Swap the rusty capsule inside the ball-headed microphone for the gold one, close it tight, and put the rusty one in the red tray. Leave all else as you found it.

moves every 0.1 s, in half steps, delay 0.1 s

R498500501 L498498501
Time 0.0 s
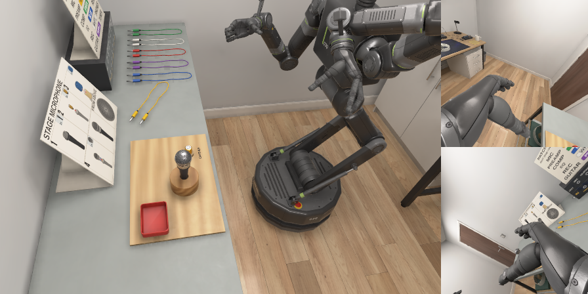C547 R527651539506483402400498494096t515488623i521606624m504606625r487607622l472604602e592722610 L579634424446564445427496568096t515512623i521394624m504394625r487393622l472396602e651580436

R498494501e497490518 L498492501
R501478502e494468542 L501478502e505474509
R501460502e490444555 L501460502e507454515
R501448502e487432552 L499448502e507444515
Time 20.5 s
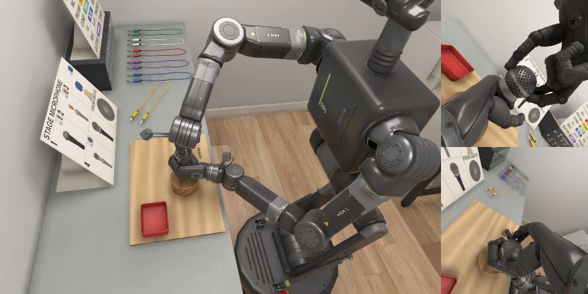C547 R478690418500600500474500597046t514516624i524577626m505576625r490543556l478541551e506612463 L467704430434493575575500566006t515484624i517465590m505461572r490465566l480468564e576703362

R501498502500382500500
R501496502500380500500
R500496500500382500500
R500496500500384500500
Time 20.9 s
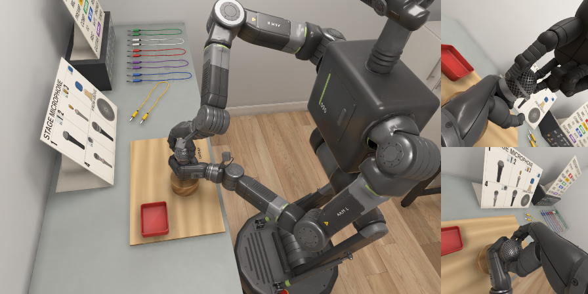C547 R477690418501600500411501547046t514516624i524577625m505576625r490543556l478541551e507606479 L467704430434494575575500566006t515484624i517464589m505462571r490465565l480468564e576703362

R500496500498382501500
R500496500498382501500
R499496498498394501500
R499496498498410501500e515510564
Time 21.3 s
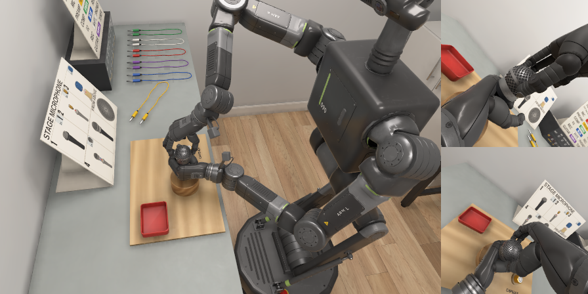C547 R477690418500600501408501461046t514516624i524577625m505576625r490543556l478541551e510605497 L467704430434494575575500566006t515484624i517464589m505462571r490466565l480468564e576703362

R499496498498432501500e510516547
R499496498498450501500
R499496498498472501500e503512516
hold
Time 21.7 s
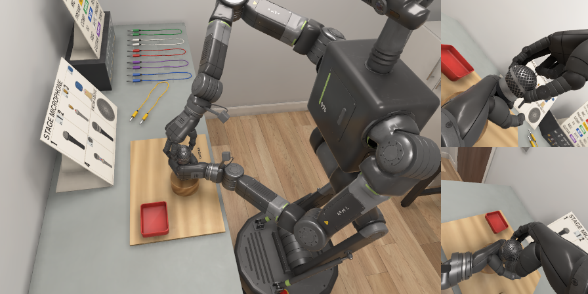C547 R477690418500600500429500430046t514516624i524577625m505576625r490543556l478541551e511607504 L467704430434494575575500566006t515484624i517464589m505462571r490466565l480468564e576703362

R499496498499498498500
hold
Rt504537489m501481494
hold
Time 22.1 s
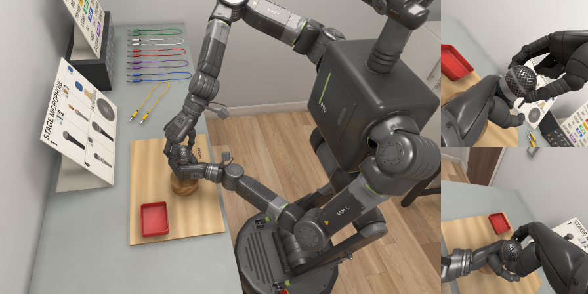C547 R477690418500600500430500429046t514516624i524577625m505576625r490543556l478541551e511607504 L467704430434494575575500566006t515484624i517464589m505462571r490466565l480468564e576703362

R502498499t502521496i498488498m501489497
R504498499500504500500t499502500i500499500m499499500
R506498498500506500500t499499500i500501500m499501500
R506498498500508500500t499499500i500502500m499502500
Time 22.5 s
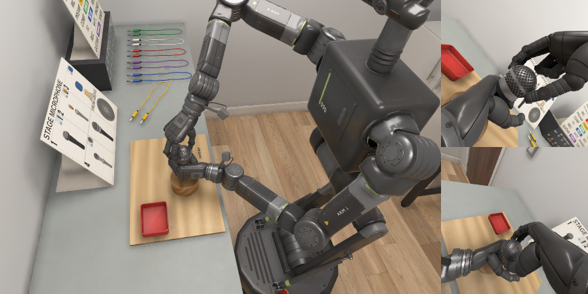C547 R477690418501600500429500430049t514514624i524577626m506576625r490543556l478541551e511608504 L467704430434494575575500566006t515484624i517464589m505462571r490466565l480468564e576703361

R504498499501512502500t499499500i500502500m500502500
R504498499501520502500t500499500i500503500m500503500
R503498497500534500500t500493499i500507500m500507500r500498502l500499502
R503498497500554500500t501493500i500508500m501508500r500499504l500499503
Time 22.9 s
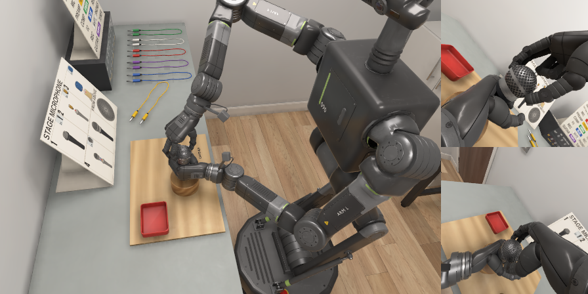C547 R477690418500600500421500438053t514512624i524580626m505580625r490543556l478541551e511609503 L467704430434494575575500566006t515484624i517464589m505462571r490466565l480468564e576703361

R503498497502576499500t501495500i500505500
R503498497502598499500t501499500r500499507l501499506e479502425
R503498497500612500500
R503498497501618502500
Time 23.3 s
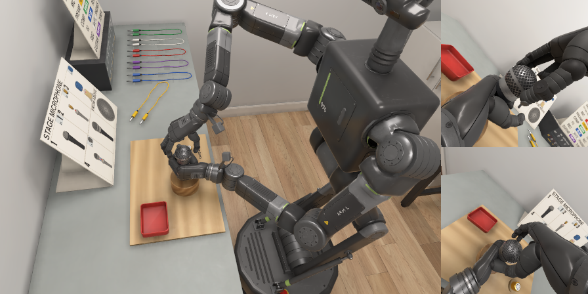C547 R477690418501600500401501490066t514506624i524587626m506587625r490541563l478540556e507610491 L467704430434493575575500566006t515484624i517464589m505462571r490466565l480468564e576703361

R501498498500618500500r500500502
R502498499502618499500t500501500l500500501
R504498499502618499500
R504498499502620499500
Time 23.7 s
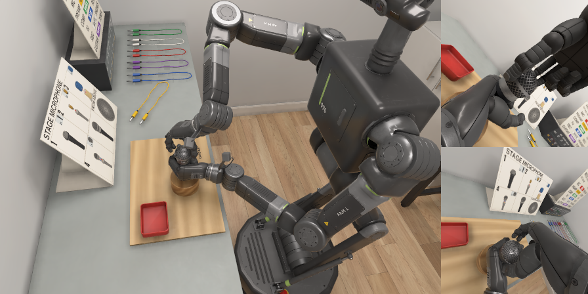C547 R477690418500600499431500573065t515507624i524587626m506587625r490541566l478539559e505615473 L467704430434493575575500566006t515484624i517464589m505462571r490466565l480468564e576703361

R504498499502620499500e505528425
R502498501500620500500e507518433
R502498499500618500500e510512443
R502498499500618500500e509518455
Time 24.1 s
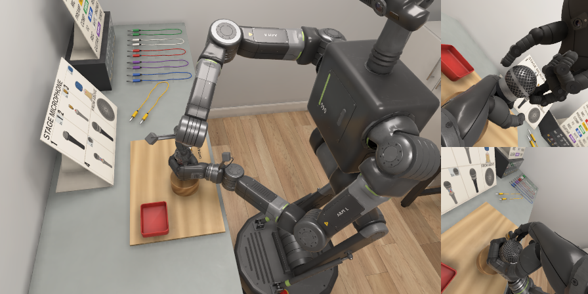C547 R477690418500600500497500600064t515507624i524587626m506587625r490541566l478539559e506620459 L467704429434493575575500566006t515484624i517464589m505462571r490466565l480468564e576703362

R502498499500618500500
R502498501500618500500
R502498501500618500500
R501498502500616500500
